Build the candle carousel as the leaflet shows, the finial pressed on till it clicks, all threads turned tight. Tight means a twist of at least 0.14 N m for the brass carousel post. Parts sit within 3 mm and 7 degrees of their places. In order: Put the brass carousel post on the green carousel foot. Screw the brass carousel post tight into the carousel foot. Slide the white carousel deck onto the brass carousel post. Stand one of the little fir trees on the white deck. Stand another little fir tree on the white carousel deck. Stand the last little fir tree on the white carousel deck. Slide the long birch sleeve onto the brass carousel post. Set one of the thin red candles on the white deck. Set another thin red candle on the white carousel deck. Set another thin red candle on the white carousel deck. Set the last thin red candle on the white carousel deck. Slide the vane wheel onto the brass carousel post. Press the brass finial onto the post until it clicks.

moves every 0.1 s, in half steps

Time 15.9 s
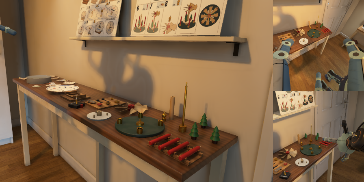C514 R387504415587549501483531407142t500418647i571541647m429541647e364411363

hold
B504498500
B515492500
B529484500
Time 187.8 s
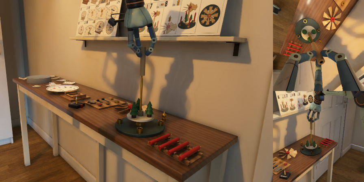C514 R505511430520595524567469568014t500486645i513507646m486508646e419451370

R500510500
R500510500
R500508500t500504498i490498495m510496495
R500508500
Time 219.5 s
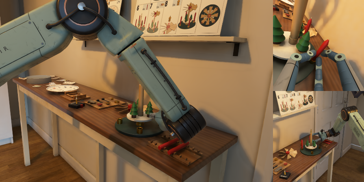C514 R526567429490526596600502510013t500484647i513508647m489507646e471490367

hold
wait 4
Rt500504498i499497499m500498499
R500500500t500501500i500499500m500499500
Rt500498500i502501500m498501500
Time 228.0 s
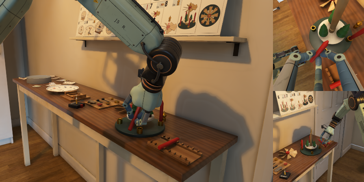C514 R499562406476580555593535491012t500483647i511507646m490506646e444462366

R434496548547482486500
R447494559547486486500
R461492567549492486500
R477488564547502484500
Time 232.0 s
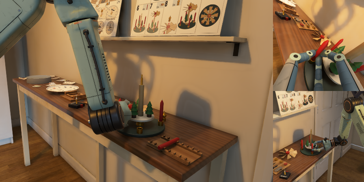C514 R487566430506527596600500493012t500483647i511507646m490506646e452469371

Rt500499500i501500500m499500500
Rt500497500i502501500m498501500
Rt500496500i504502500m496502500
Rt500495499i507504500m492504500
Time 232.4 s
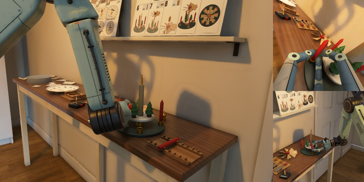C514 R487566430506527596600500493018t500479647i514509646m488507646e452469371

Rt500497499i506503500
Rt500499500m495503501
Rt500501500
Rm498501501
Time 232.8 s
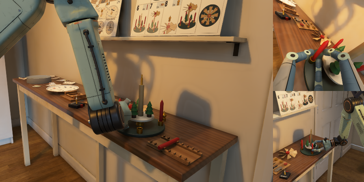C514 R487566430506527596600500493028t500477647i519511646m482511646e452469371

hold
hold
hold
hold
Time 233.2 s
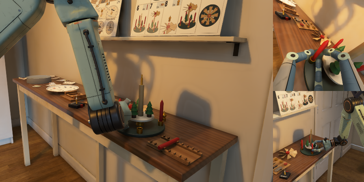C514 R487566430506527596600500493028t500478647i519511646m481511647e452469371

hold
hold
hold
R499498485499500502500
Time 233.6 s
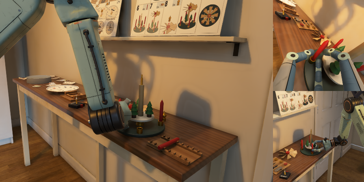C514 R486566430506527596600500494028t500478647i519511646m481511647e452469371

R498498468497500501500
R495496463494496504500
R492496466488492511500
R492498474480490517500
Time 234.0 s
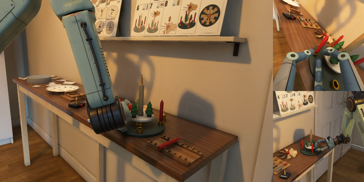C514 R485566422501534594600506497028t500478647i519511646m481511647e450467367

R492500479472488522500
R499500477464490526500
R509500473460492527500
R519500468456496526500
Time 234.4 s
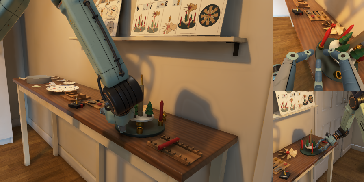C514 R485567416486557581597525499028t500478647i519511646m481511647e444462366

R530498466456500526500
R541492463456506526500
R552488462455510523500
R558484464454512519500
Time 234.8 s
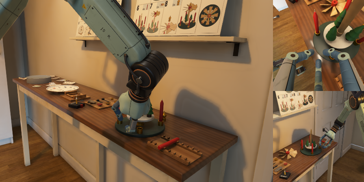C514 R495565407477578559591539484028t500478647i519511646m481511647e443461366

R559482467453514516500
R559482469452518512500
R557482472453520508500
R557484474454522506500
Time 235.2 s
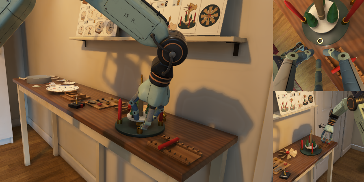C514 R508562399476592531584536458028t500478647i519511646m481511647e446464368

R556488476453522503500
R556490478451520501500
R552492477454518500500
R549496480457518496500
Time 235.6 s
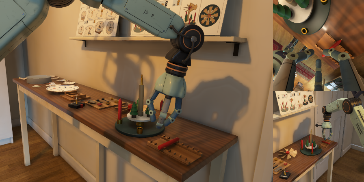C514 R520559393478598501575517436028t500478647i519511646m481511647e453471372

R544500483459518495500
R533510488468514494500
R524520491478510495500
R512524495489506496500
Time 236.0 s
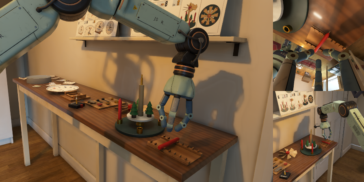C514 R527562390481597482569500427028t500478647i519511646m481511647e459478376

R503522497
R501516498
R500508500500500500500
R500504500
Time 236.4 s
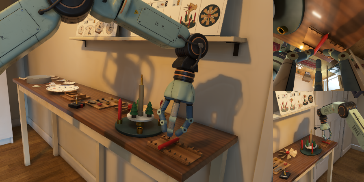C514 R527565389481596482568499427028t500478647i519511646m481511647e460480377

hold
hold
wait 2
R497510501
R497522501
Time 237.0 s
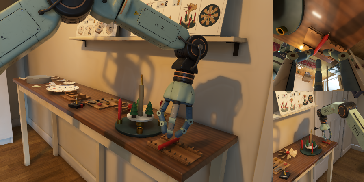C514 R527567390481596482568500427028t500478647i519511646m481511647e460480377

R500532500
R500534500
R500528500
R498520499
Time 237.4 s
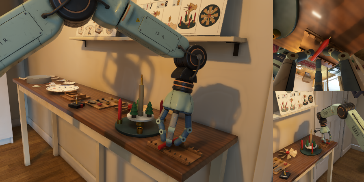C514 R527573389481596482568500427028t500478647i519511646m481511647e462482378

hold
hold
hold
R501502504501498498500
R498502506
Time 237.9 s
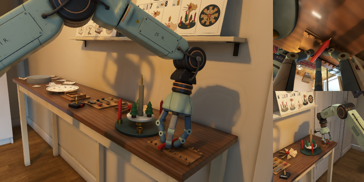C514 R527574390482597482569499427028t500478647i519511646m481511647e462482378

R499500504
hold
hold
hold
Rt500505500i497498500m505497500
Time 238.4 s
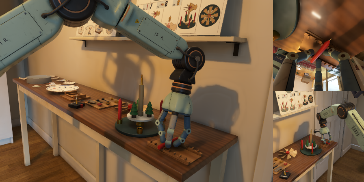C514 R527574390482597482569499428028t500478647i519511646m481511647e461482378

hold
Rt500505500i496498500m505497500
Rt500505500i496498500m505497500
Rt500503500i496497500m505497500
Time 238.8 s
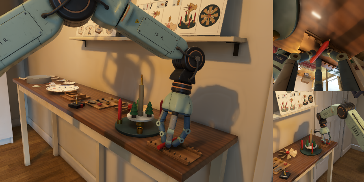C514 R527574390482597482569499428018t500483647i516510647m486508647e461482378

Rt500502499i499499499m502498498
Rt500505497i495496497m506496496
Rm505496496
Rt500506498m504497498
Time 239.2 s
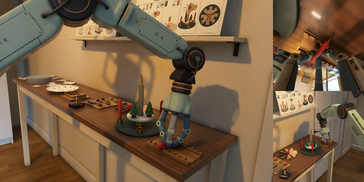C514 R527574390482597482569499428014t500484646i513509646m489507646e461482378

hold
hold
R500484500i498496499m502496499
R500468500
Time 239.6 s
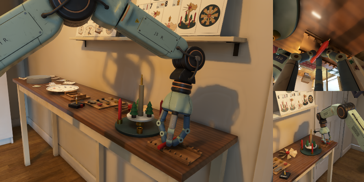C514 R527573390482597482569499428013t500484647i513509646m490508646e461481378

R497462501507498498500
R494466504516494497500
R491472508527492494500
R487480508534490492500m501495498
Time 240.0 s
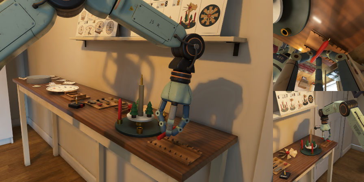C514 R526565392485599492572505431013t500484647i513508646m490507646e457475375

R484484510542486488500
R484486510545486485500
R482484511547486484500t500506497m500496499
R479486512546486481500
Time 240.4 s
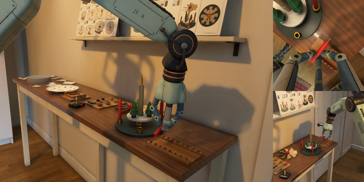C514 R522562395494597524580519443013t500484647i513508646m489507646e448465368

R479486514547488479500
R478488516545488479500
R475488517545488479500i499495498
R473490519543488476500
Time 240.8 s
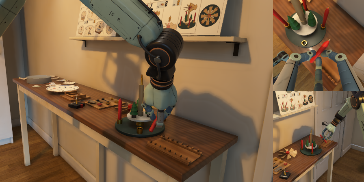C514 R517559399505583555588522458013t500484647i513508646m489507646e442460364

R473490519544490474500
R472492520544492474500
R474494521543494472500
R472496522542494469500
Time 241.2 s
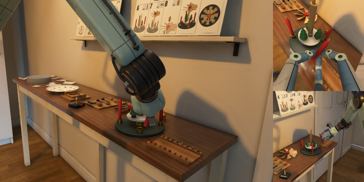C514 R511557405516559580594516470013t500484647i513508645m489507646e441459362

R472496520539494471500
R473498519536494474500i500496499
R479506514528498478500
R486516510520500483500
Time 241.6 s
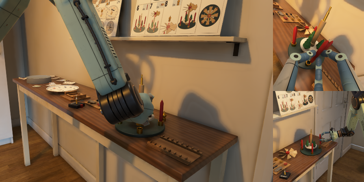C514 R506556409522532592597504475014t500484647i513508645m489507646e447463361

R492520506511500491500
R497522501
R500516500501498498500
R500510500
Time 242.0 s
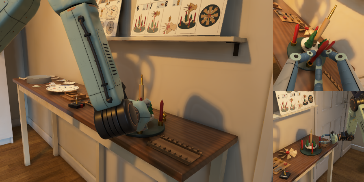C514 R505560410523526594597500476014t500484647i513508645m489507646e452467361

R500504500500500500500
hold
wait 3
R500502500
R500504500499500502500
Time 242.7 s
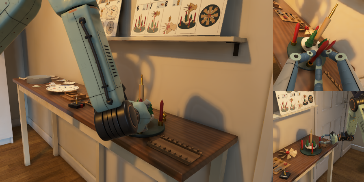C514 R505561410523526594597500476014t500484647i513508645m489507646e452467361

R500506500
R500506500499500502500
R500508500499500502500
R500510500
